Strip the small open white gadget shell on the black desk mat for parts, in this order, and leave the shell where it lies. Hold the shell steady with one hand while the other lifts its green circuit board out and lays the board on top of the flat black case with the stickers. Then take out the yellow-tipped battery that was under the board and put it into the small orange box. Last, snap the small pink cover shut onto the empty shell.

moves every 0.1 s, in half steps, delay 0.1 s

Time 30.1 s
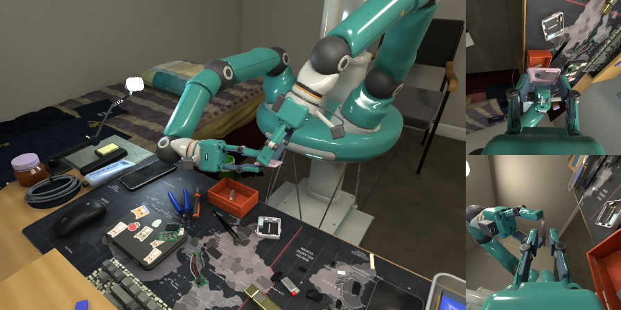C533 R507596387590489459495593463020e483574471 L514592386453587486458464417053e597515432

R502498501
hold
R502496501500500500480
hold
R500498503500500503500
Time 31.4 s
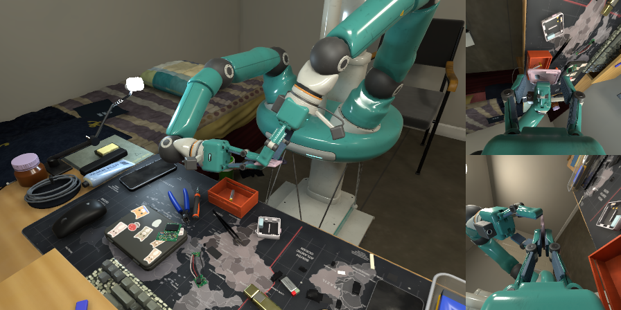C533 R508596387590490459494593464005e483573471 L514593386454587486458464417069e596515432

R502496501
R502496501481502509500 L500498503501500496500
R502496501445506525500 L500498507501502488500
R502498501419510538500 L499498509501502481500
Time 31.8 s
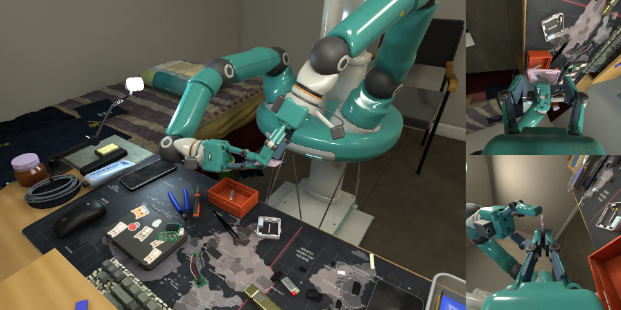C533 R508596387590490459491591459005e483573471 L514593386455588486458465416070e596515431

R502498501409510541500 L499498509499500474500
R500496503404510542500 L501498506496498470500
R500498503400510544500 L503498507495496469500
R500498500399512546500 L502498504492494467500
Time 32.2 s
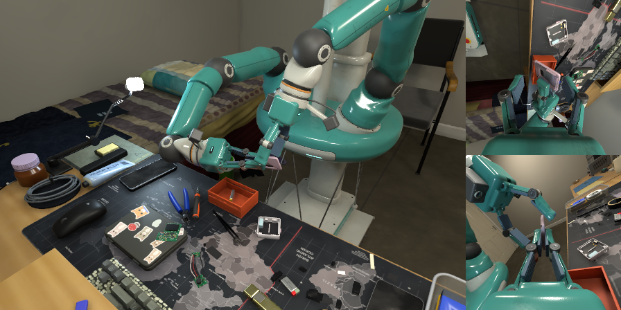C533 R508596387590490458466543416005e483573471 L514593387470594486452472417070e590517432

R502498501399512546500 L504498501487492466500
R502496501399510546500 L504498498485490470500
R502496501398510547500 L502496497482488473500
R502498501398512547500 L502496497479488475500
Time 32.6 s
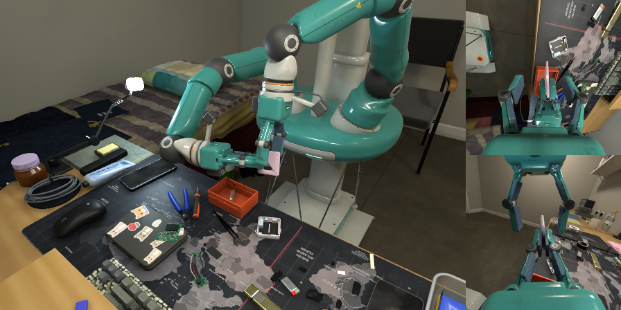C533 R508596387590490458458463417005e483573471 L514593387494597477451477416070e580520433

R499498502399512546500 L502496497476488478500
R499496502400510544500 L501496496477486481500
R502496501403510544500 L501496496477488484500
R502498501405512543500 L500498497479490488500
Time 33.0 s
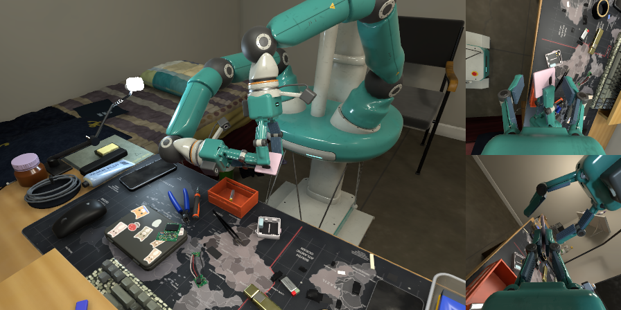C533 R508596387590490459476407471005e483573471 L515593386513592462455471416070e572523435

R502496501408512543500 L500496500484492491500
R502496501430508533500 L500496500489494495500
R502498501467502516500
R502498501490500503500
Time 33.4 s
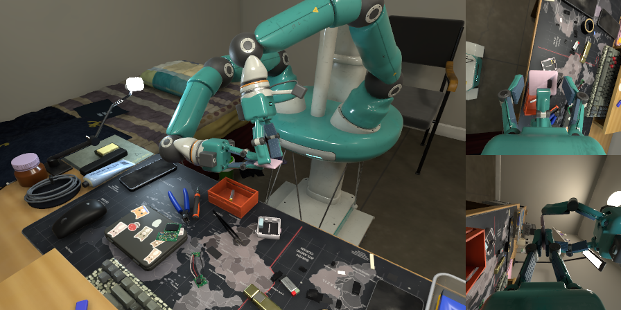C533 R508596387590490458505406533005e483572471 L514592385522585452458464417070e567525437

hold
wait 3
L502498501
L502500501
hold
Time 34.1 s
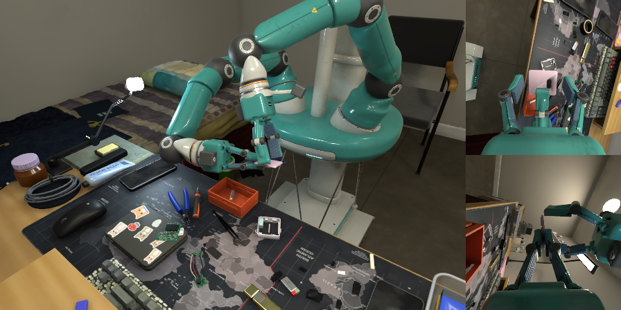C533 R508597387590490458506407537005e483573471 L514593385522585452458464417070e567525437

L502498501
hold
L502496501501500498478
hold
L502496501
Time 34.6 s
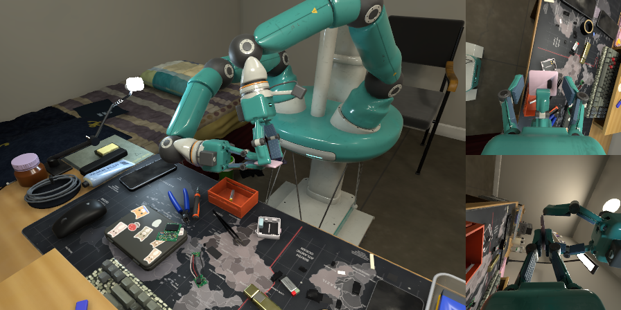C533 R508597387590490458506407537005e483573471 L514593385522585452458464417070e567525437

hold
hold
hold
R502496501500500500514
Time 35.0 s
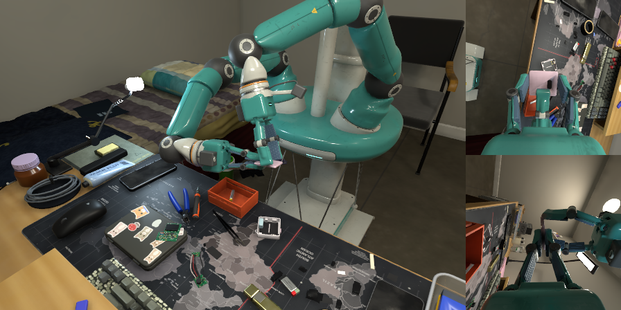C533 R508596387590490458506407537005e483573471 L515593385523585453457465417053e567525437

L502496501500500500492
hold
hold
hold
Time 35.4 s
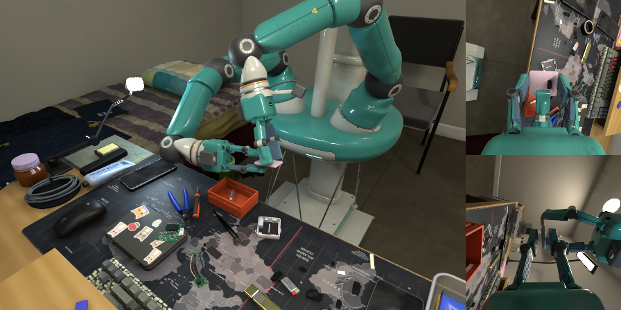C533 R508596387590490458506407537020e483573471 L515593385523585453457465417053e567525437

hold
R490498507
R470502515
R452498522 L501500498500488507500
R440488529 L503504495503466520500
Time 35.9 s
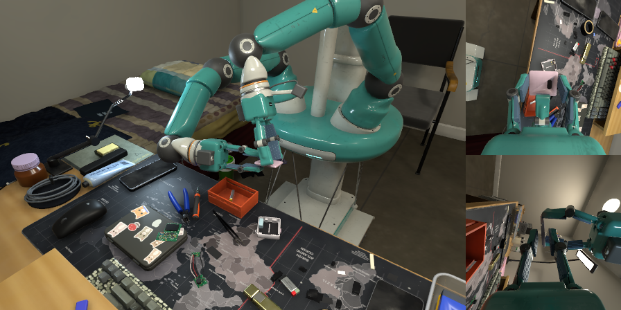C533 R505597388590490458506407537020e482574472 L515592385523585453457465417053e567525437

R444476527 L507508490504444532500
R455472522 L511512488504428540500
R472476515 L512512486505418541500
L512512484507414539500
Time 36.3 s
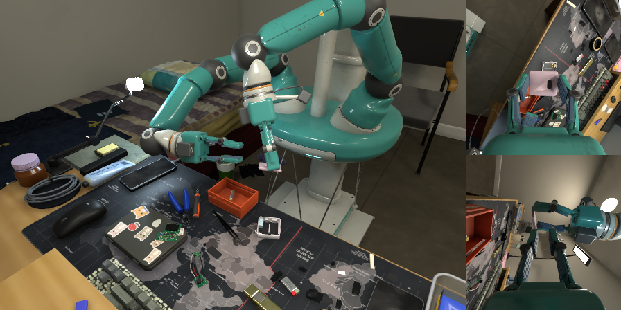C533 R494593393590490458506407536020e477575475 L516595384520591463498462407053e568526434

L509512484506414536500
L508514486506412536500
R502496501 L508512486507410535500
L507510483508410530500
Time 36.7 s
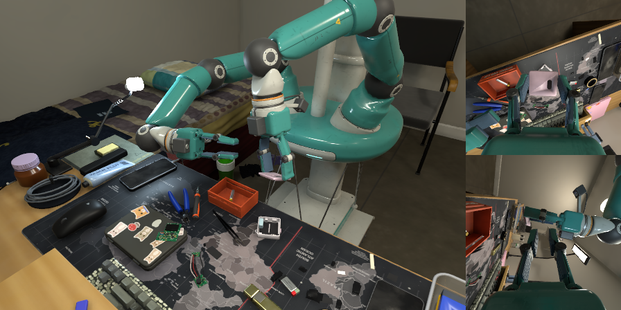C533 R492592394590490458506407536020e477575476 L518598380513597478563475427053e571529429

L507512483510410527500
L507514483513410526500
L506512482513408526500
L507510480513408524500
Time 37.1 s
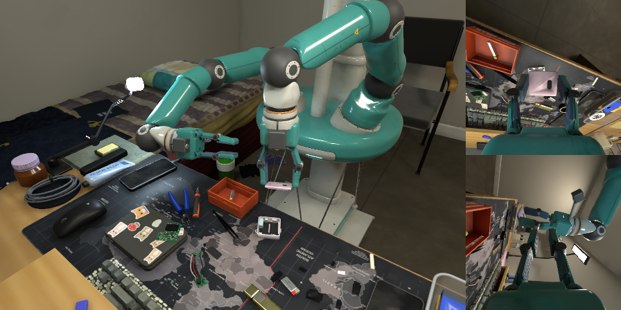C533 R492592394590490458506407536020e477575476 L519601376502600491598496482053e575531423

L507510480515408520500
L507510480518408520500
L505512479521410519500
L506512477522410518500
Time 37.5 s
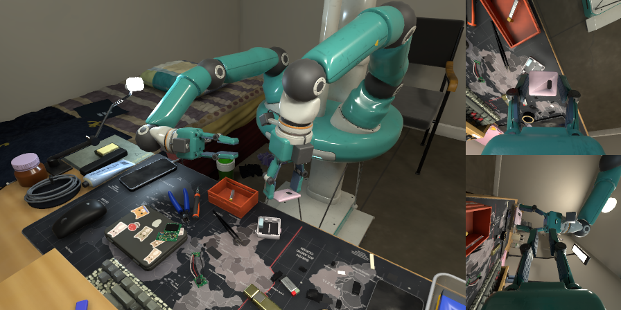C533 R492592394590490458506407536020e477575476 L520604372489599500587510549053e579533419

L506512475522410518500
L506512475524410517500
L507520480522426513500
L505538489514456508500
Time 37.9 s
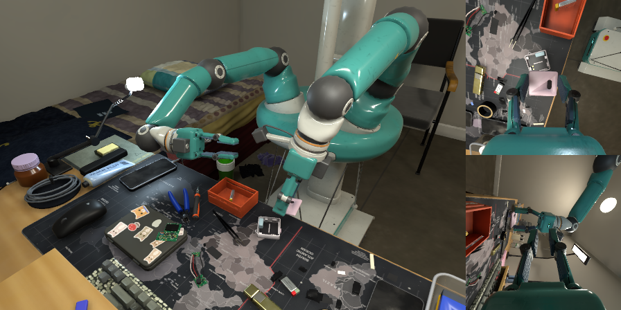C533 R492592394590490458506407536020e477575476 L521608366474597505536505593053e584535415

L502540497505480503500
L500520500
hold
L502496501
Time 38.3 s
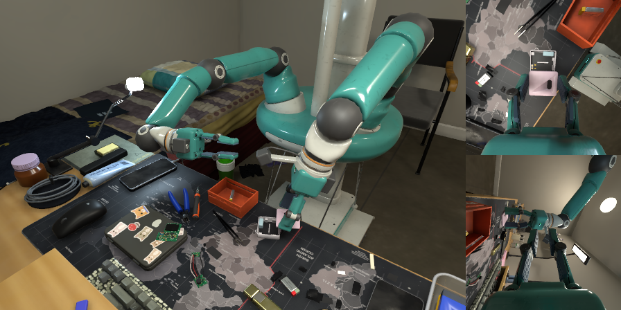C533 R492592394590490458506407536020e477575476 L521615365470595505515500599053e585537413

L502496501500500500500
L490498503
L470502504
L457508506500498500500
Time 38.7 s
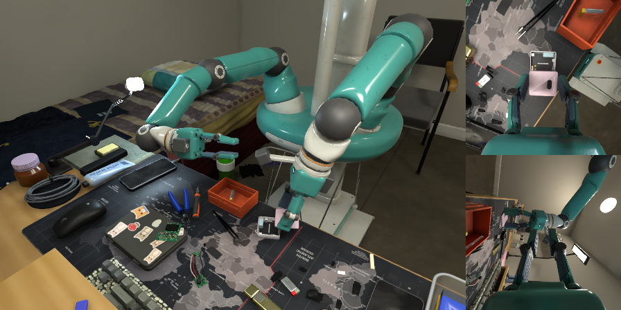C533 R492592394590490458506407537020e477575476 L520615365470595505515500599053e585538413

L457510506
L469510505
L486514502499500502500
L496516502
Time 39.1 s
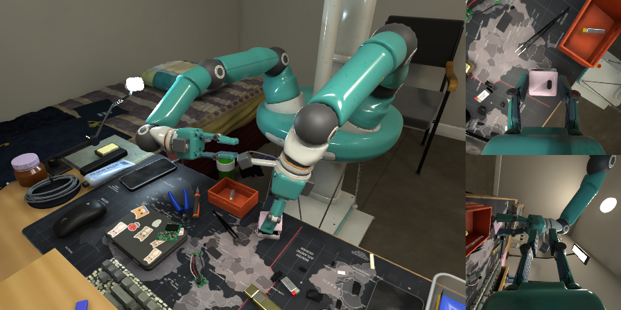C533 R492592394590490458506407536020e477575476 L512618366470595505514500599053e578542413

L502512501
L502510501
L502512501
L502516501
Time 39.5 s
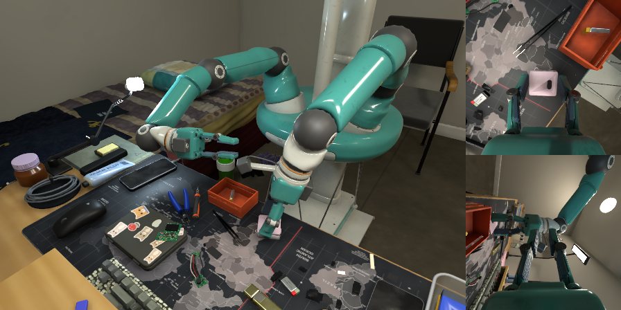C533 R492592394590490458506407537020e477575476 L512620366469595504514500599053e578543412

L502522501
L502528501
L502530501
L502530501
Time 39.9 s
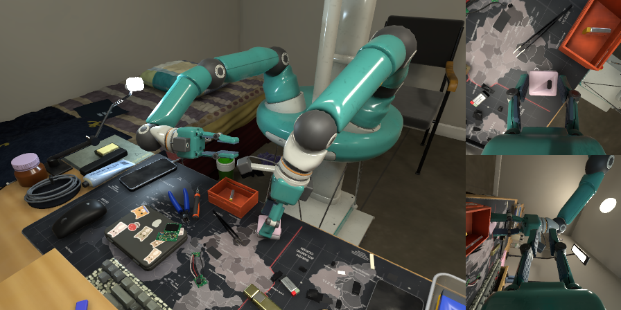C533 R493592395590490458506407537020e477575476 L512620366469595504514501599053e578543412

hold
L502526501
L502516501
L502508501
L502502501
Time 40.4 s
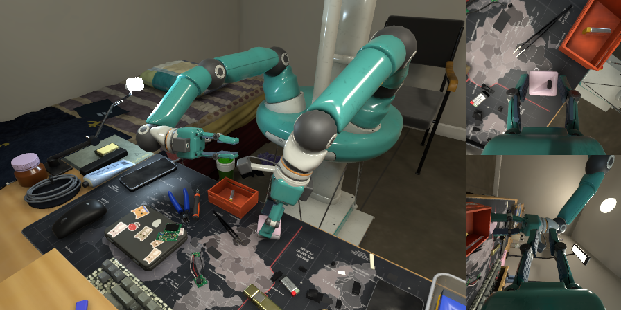C533 R492592394590490458506407537020e477575476 L512620366469595504514500599053e578543412

L502498501
hold
hold
L502498501500500500515
hold
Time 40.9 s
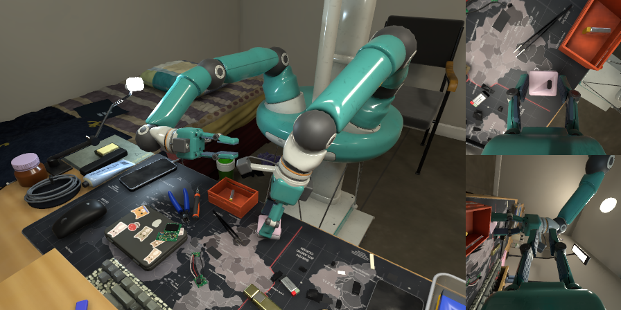C533 R492592394590490458506407537020e477575476 L512620366469595504514500599053e578543412

hold
hold
hold
hold
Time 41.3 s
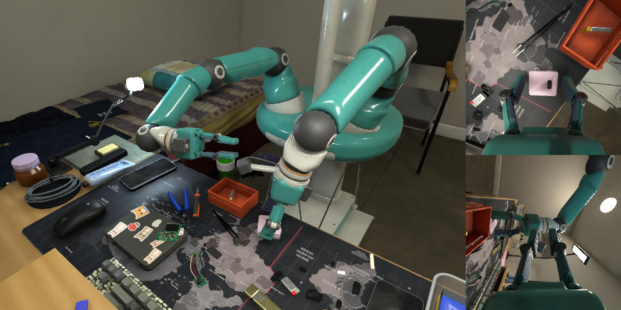C533 R492592394590490458506407537020e477575476 L512621366469595505514500599068e578543412

L500482500
L500458500
L504430501
L514410500
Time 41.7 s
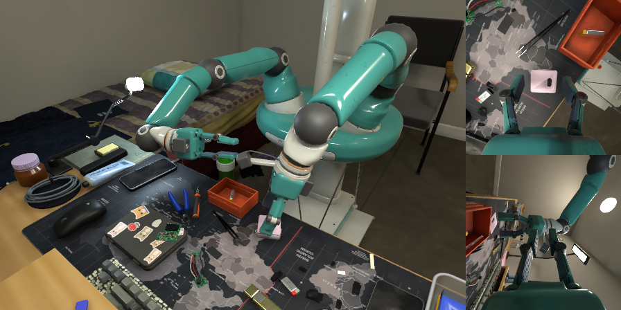C533 R492592394590490458506407536020e477575476 L512615366469595505514500599068e578542413

L517410500
L516426499
L510452500
L504478501
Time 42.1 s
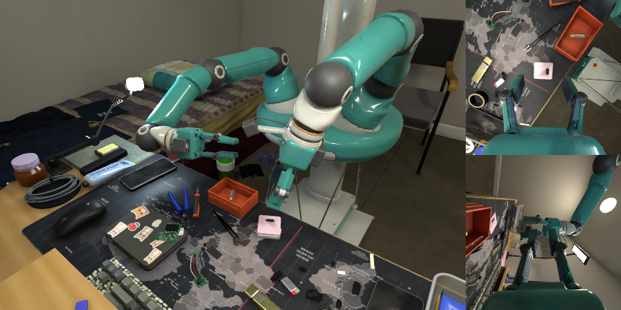C533 R492592394590490458506407537020e477575476 L515599365469595504514500599068e581536416

hold
L502498501
hold
hold
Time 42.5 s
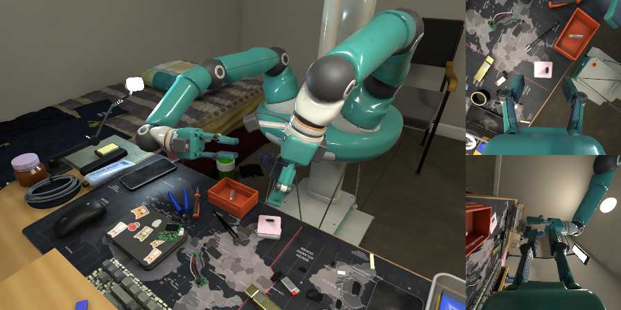C533 R492592394590490458506407536020e477575476 L515597365469595505514500599068e581535416

hold
hold
hold
hold
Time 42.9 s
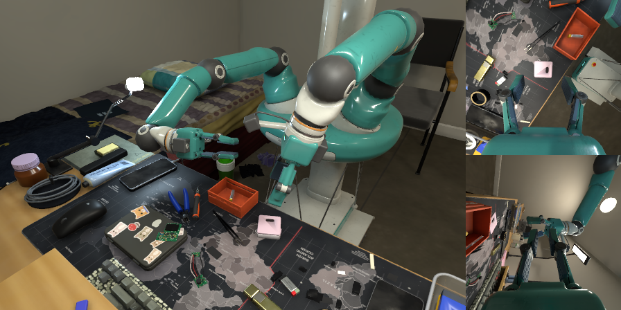C533 R492592394590490458506407536020e477575476 L515597365469595504514500599068e581535416

done
